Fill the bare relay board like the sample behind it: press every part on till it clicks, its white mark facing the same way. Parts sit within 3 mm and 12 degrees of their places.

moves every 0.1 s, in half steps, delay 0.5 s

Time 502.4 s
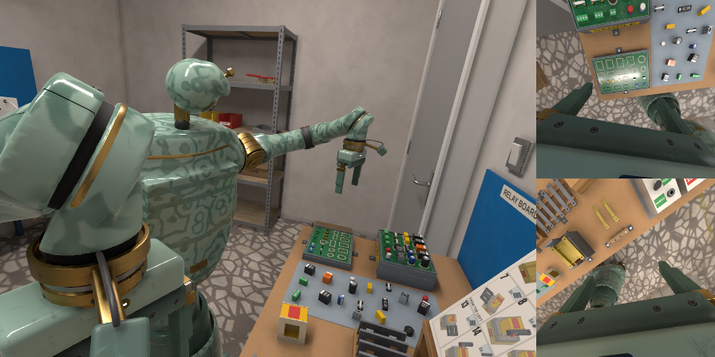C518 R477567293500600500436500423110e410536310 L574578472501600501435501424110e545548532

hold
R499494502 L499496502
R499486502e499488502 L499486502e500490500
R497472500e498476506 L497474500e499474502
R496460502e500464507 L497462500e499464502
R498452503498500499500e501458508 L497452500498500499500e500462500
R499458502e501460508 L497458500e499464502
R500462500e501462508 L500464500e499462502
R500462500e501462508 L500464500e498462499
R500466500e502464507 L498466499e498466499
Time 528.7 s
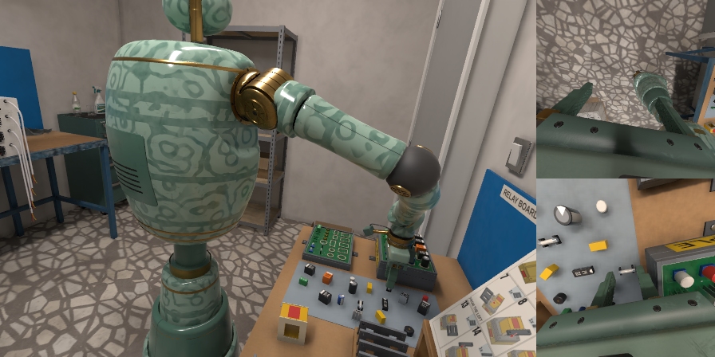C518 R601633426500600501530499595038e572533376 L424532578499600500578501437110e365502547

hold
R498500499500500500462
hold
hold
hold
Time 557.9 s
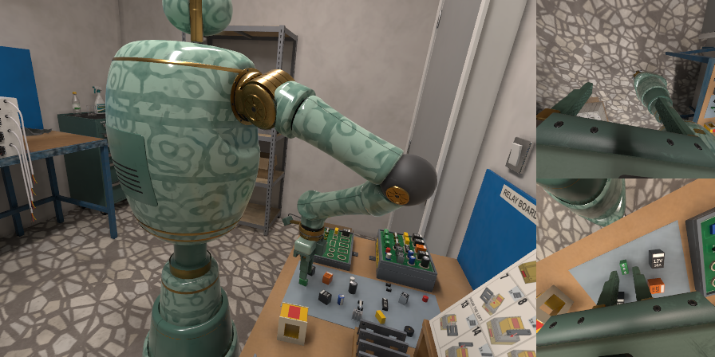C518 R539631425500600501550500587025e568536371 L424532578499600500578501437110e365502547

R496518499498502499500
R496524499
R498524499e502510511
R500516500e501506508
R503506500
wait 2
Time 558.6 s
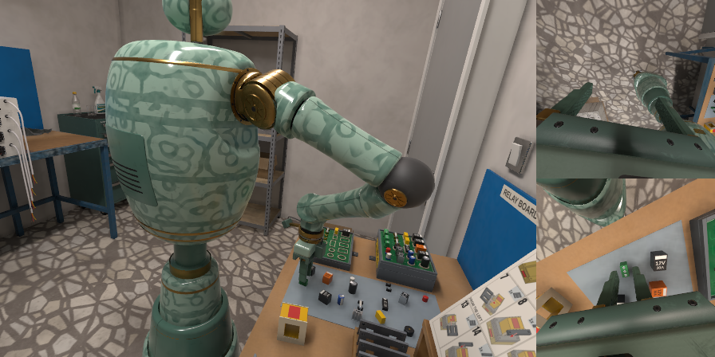C518 R538634425500600500550500587025e568538372 L424532578499600500578501437110e365502547

R500500500500500500475
hold
hold
hold
hold
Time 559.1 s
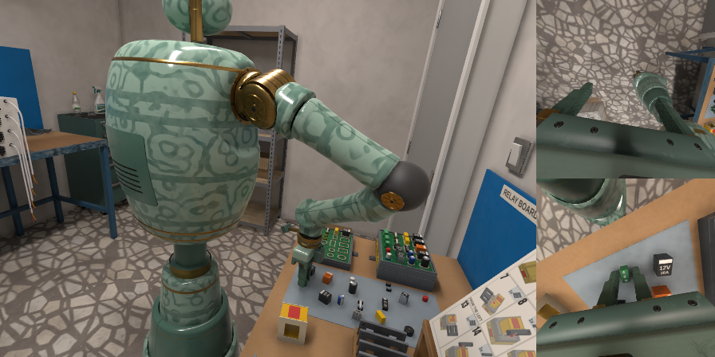C518 R538637425500600500550500586025e568540373 L424532578499600500578501437110e365502547

hold
R498462499
R499428502500502500500
R505432516500510500500
R511458536500522500500
R521480569500542500500
R527494593500558500500
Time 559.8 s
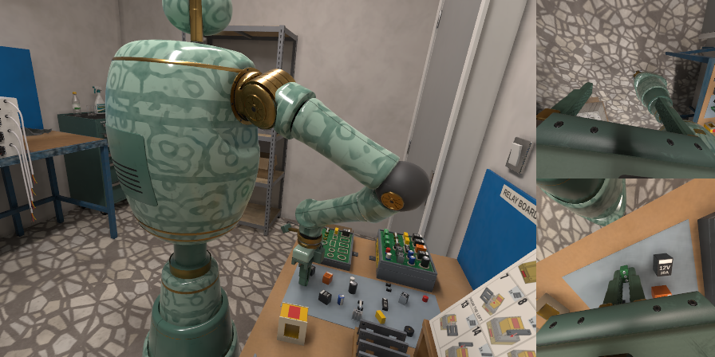C518 R538637425500600500550500586012e568540373 L424532578499600500578501437110e365502547

R532500607500566500500
R532500610502566501500
R533498608503566500500
R532498607501566498500
R532498607501566498500
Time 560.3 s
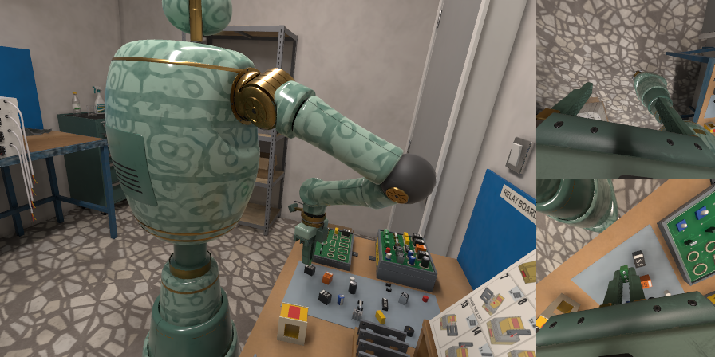C518 R541624435500600500568500573012e570537374 L424532578499600500578501437110e365502547

R532500607500566500500
R533502605501566498500
R530504599501562498500
R523506573501546498500
R513510545501528498500
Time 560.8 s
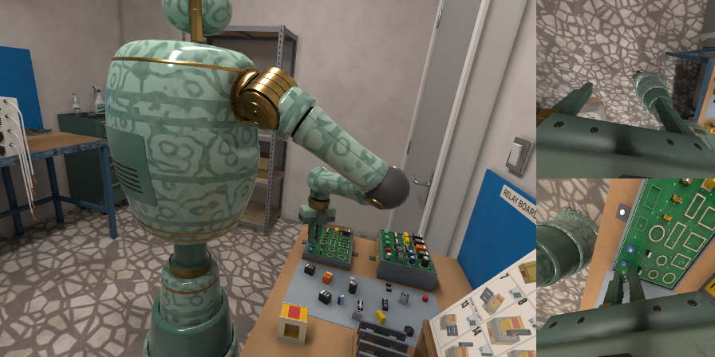C518 R550624463500600500598500522012e570548394 L424532578499600500578501437110e365502547

R507518520501514498500
R504522505
R500516497
R500508497
hold
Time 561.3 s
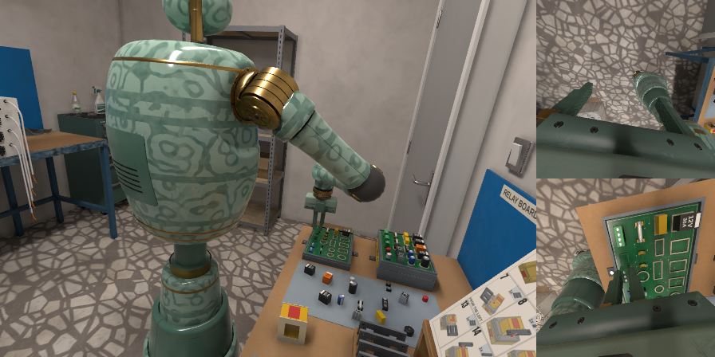C518 R557626487500600499596500472012e567554416 L424532578499600500578501437110e365502547

hold
hold
hold
hold
R500500500
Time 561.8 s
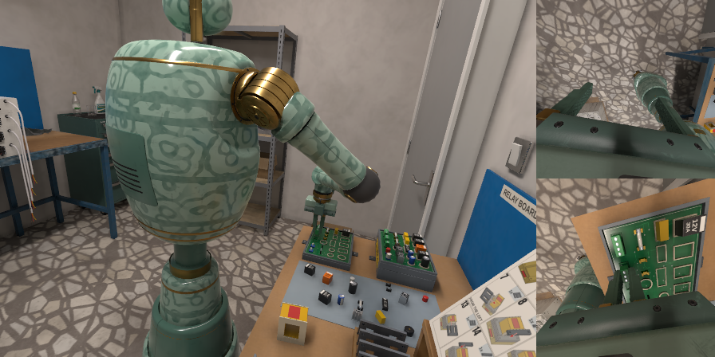C518 R557629489500600499595500468012e565556419 L424532578499600500578501437110e365502547

R500502500
R500504500502498501500
R498508499
R500510500
R500510500
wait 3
R500510500
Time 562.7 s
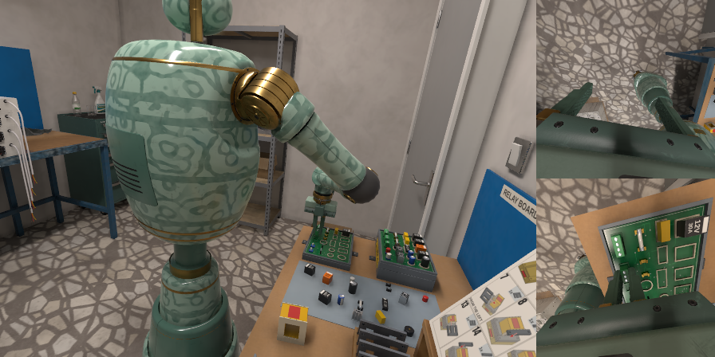C518 R557631489499600500595500469012e565556418 L424532578499600500578501437110e365502547

R500516500
R498522499
R500526497
R498526499
hold
hold
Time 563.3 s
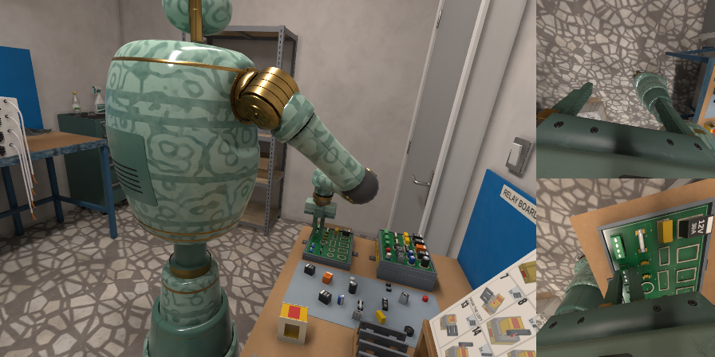C518 R557632489499600500595501469012e565557419 L424532578499600500578501437110e365502547

hold
hold
R498510499
R498494499
R498492499500500500500
R500492500
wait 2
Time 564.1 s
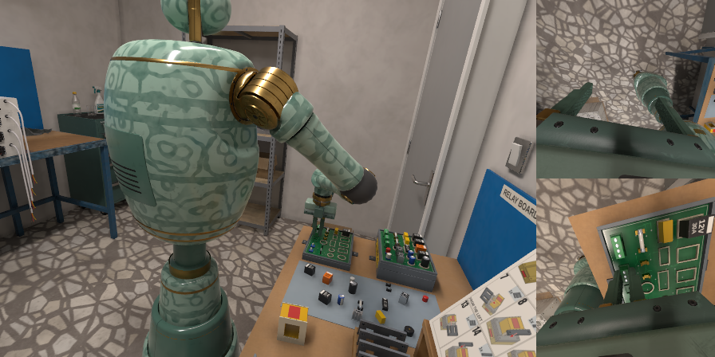C518 R557632489500600500595500469012e564557419 L423532578499600500578501437110e365502547

hold
R500502500
R498506499500500500510
R498506499500500500506
hold
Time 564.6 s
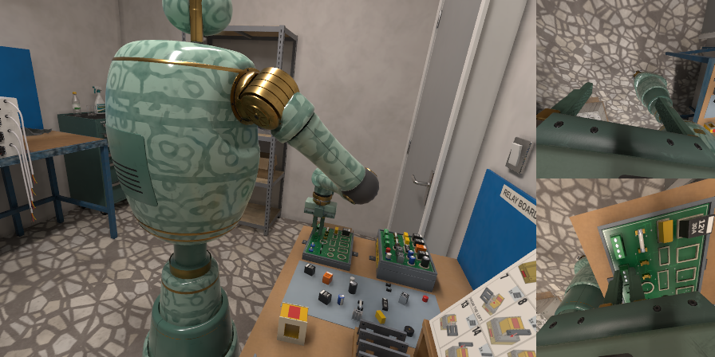C518 R557631489500600500595500469012e565557419 L424532578499600500578501437110e365502547

hold
hold
hold
R500474500
R501450496
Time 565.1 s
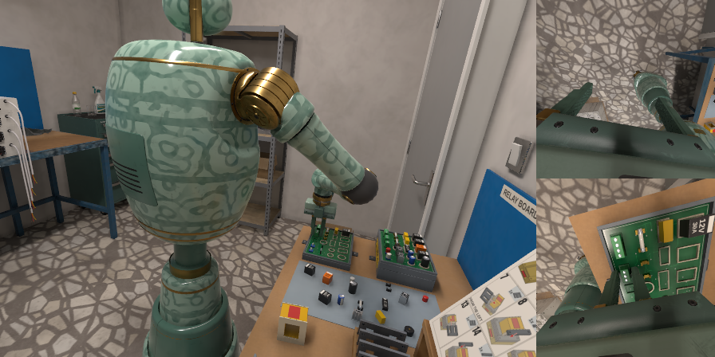C518 R557632489499600500595501469019e564557419 L424532578499600500578501437110e365502547

R505452481500490500500
R507470458500478500526
R515486424500460500500
R522496396500444500500
R525500381498436499500
R525500378497434500500
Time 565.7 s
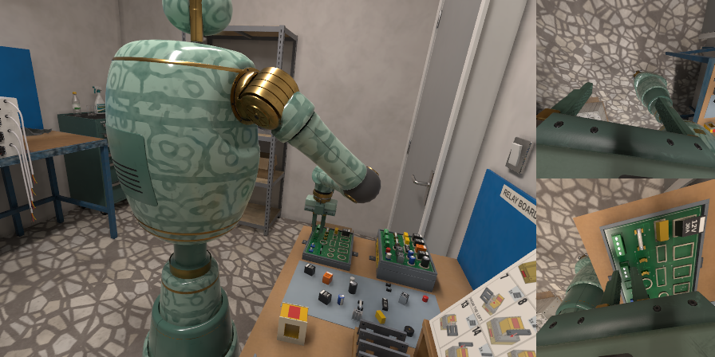C518 R557627489500600500595500469018e566555418 L424532578499600500578501437110e365502547

R525500378499434502500
R524500380499434502500
R525500378500434500500
R525500378500434500500
R525500381498434499500
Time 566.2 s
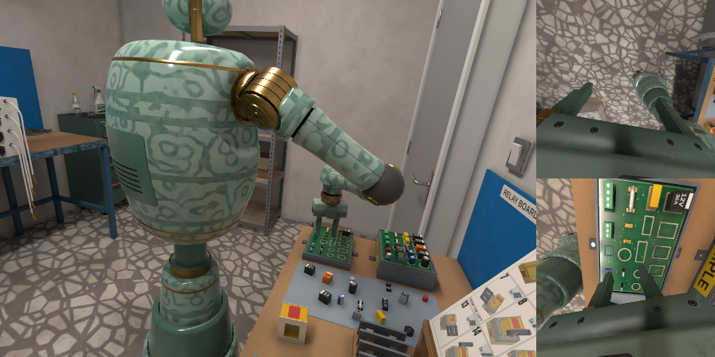C518 R562623468500600501600500507044e571548398 L424532578499600500578501437110e365502547

R525500381498434499500
R524506383500436500500
R523512391499440502500
R517520418500454500500
R512526448500470500500
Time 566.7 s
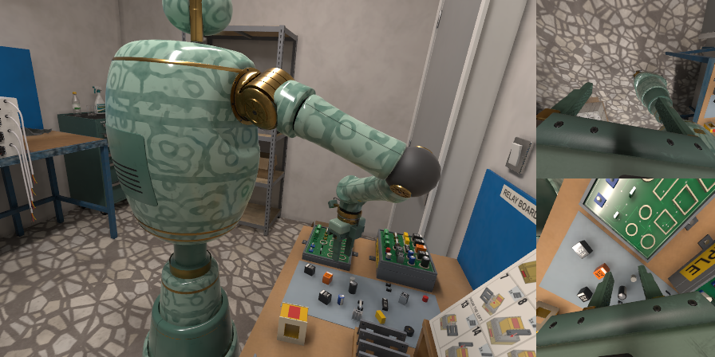C518 R568623436500600501579500561044e571531373 L424532578499600500578501437110e365502547

R507528475498486499500
R502526491
R500516500500500500500
R499508502
hold
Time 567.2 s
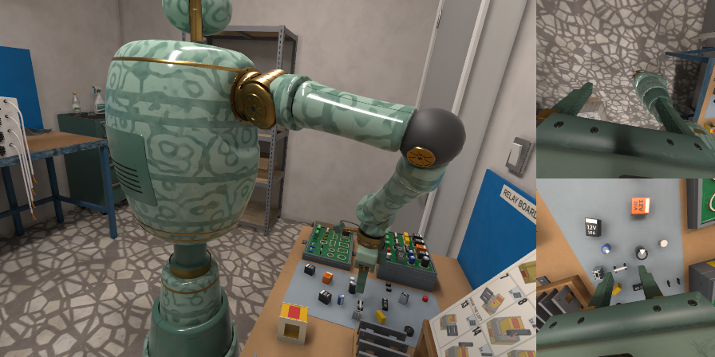C518 R574626409500600501537500593044e568515362 L424532578499600500578501437110e365502547

hold
R500498500
hold
hold
hold
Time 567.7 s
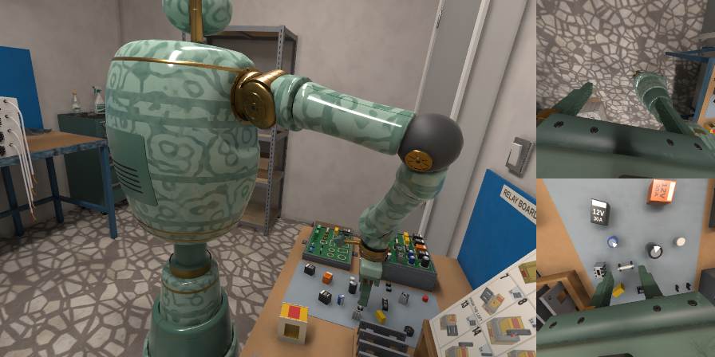C518 R575631405500600500531500595044e568518362 L424532578499600500578501437110e365502547

R499510502
R499520502
R499528502500502500500
R500526500
R500518500
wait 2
R498500499500500500460
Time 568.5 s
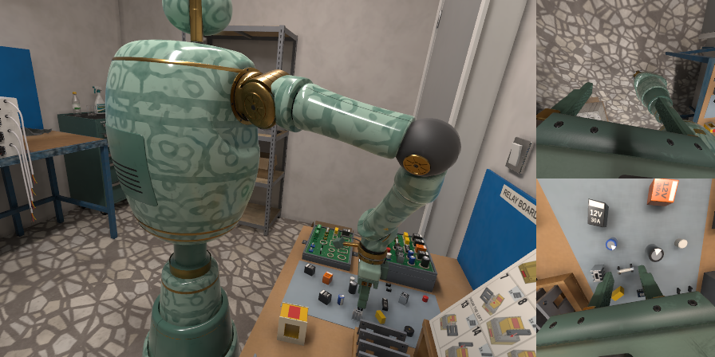C518 R575634406500600500531500595044e568520363 L424532578499600500578501437110e365502547

R498500499500500500460
R500500500500500500465
hold
hold
hold
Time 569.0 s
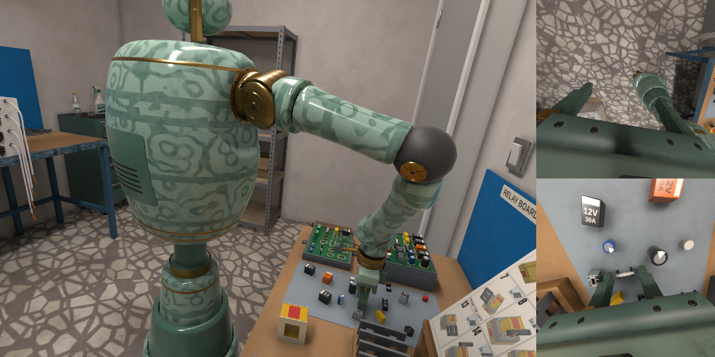C518 R575637406500600500532500595044e568523364 L424532578499600500578501437110e365502547

R498460499
R498426503
R497428518
R495454539
R493478572
R488492602
R485498615
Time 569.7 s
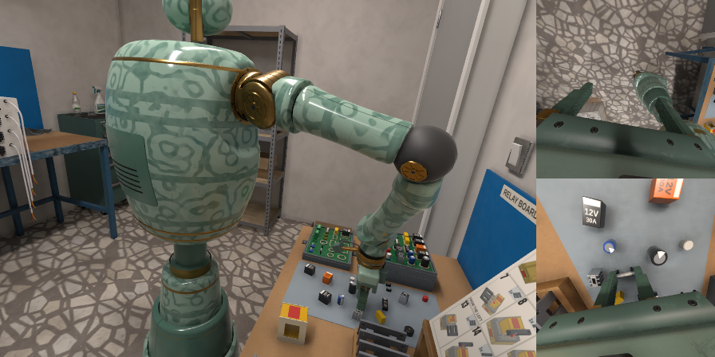C518 R575635406500600500532500595031e568521363 L424532578499600500578501437110e365502547

R486500617e517572561
R485500615e517568573
R487500616
R485500615
R487500616
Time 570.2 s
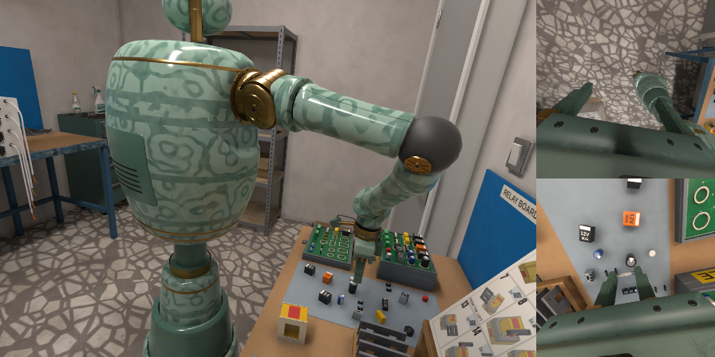C518 R573624420500600500532500595031e569521365 L424532578499600500578501437110e365502547

R485500615
R485500615
R487502613
R488504604
R491508578
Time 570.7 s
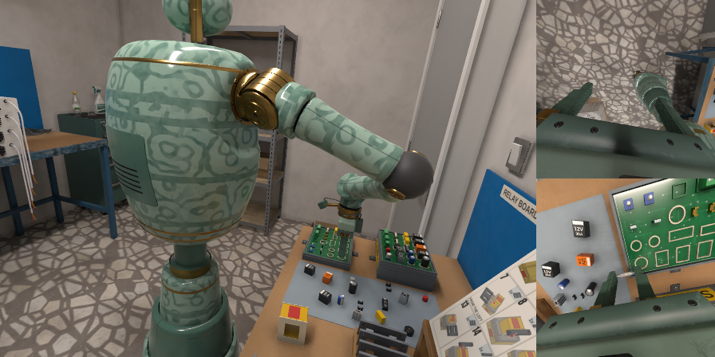C518 R569624450500600500532500595031e573539384 L424532578499600500578501437110e365502547

R494510548
R497518520
R499522504
R501516498
R501506498
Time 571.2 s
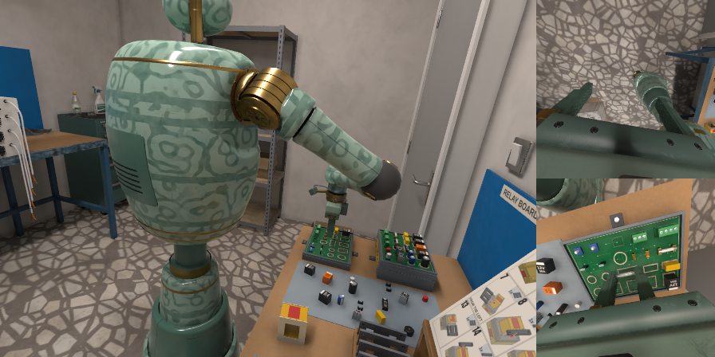C518 R566624479500600500532501595031e571549409 L424532578499600500578501437110e365502547

hold
R498500499
hold
hold
hold
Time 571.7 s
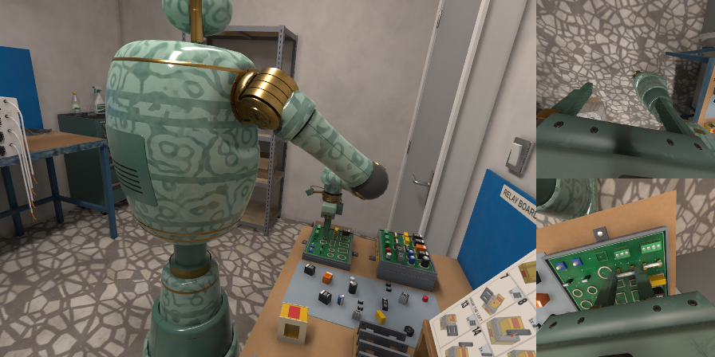C518 R565629486500600500532500595031e569552416 L424532578499600500578501437110e365502547

R500502500
R500504500
R500506500
R498508499
R498508499
R500508500
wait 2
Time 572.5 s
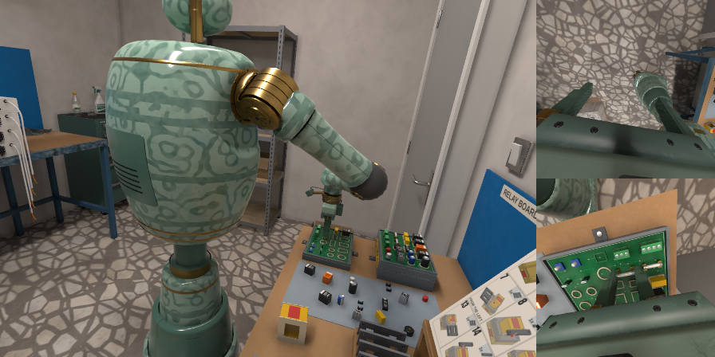C518 R565629486500600500532500595031e568553416 L424532578499600500578501437110e365502547

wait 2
R498500499500500500510
R498500499500500500506
hold
R500498500
R500496500
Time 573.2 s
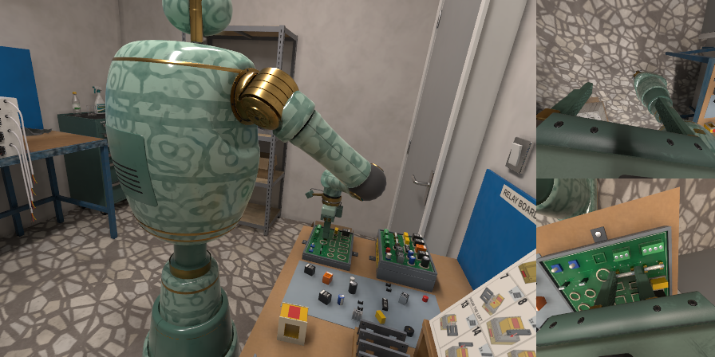C518 R565631486500600500532500595031e568553417 L424532578499600500578501437110e365502547

R500488500
R500482500
R500486500
hold
hold
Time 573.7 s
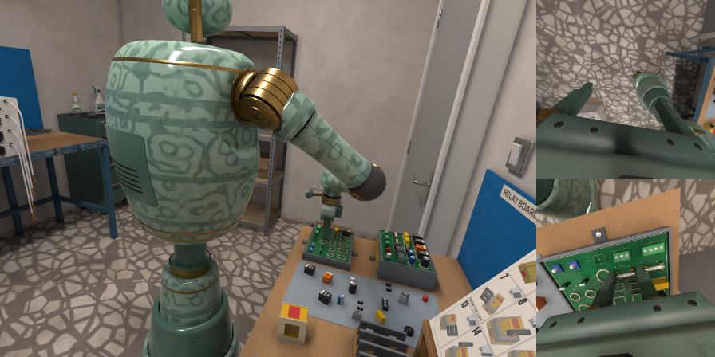C518 R565631486500600500532500595037e568553417 L424532578499600500578501437110e365502547

R500500500500500500463
hold
hold
hold
hold
R498504499
